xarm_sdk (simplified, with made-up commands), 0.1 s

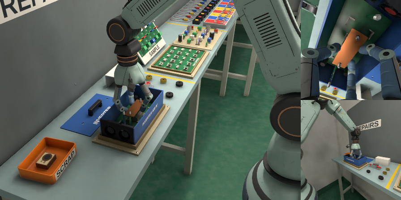R 415 -32 59, -8 1 -100, 100 0 -8, 39, tips 0 -32 146, 21 15 145, -21 14 145. Base. Camera 48 700 613, 33 -77 -54, -92 -39 0
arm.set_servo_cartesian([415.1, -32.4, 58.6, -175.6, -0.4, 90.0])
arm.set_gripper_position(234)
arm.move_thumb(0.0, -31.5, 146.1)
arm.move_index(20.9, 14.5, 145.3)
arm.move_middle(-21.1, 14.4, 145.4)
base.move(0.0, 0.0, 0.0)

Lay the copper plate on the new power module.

arm.set_servo_cartesian([415.2, -32.5, 53.4, -175.6, -0.4, 90.0])
arm.set_gripper_position(145)
arm.move_thumb(0.0, -25.1, 144.3)
arm.move_index(18.1, 10.5, 144.0)
arm.move_middle(-19.0, 9.5, 144.0)
base.move(-0.1, 0.1, 0.0)
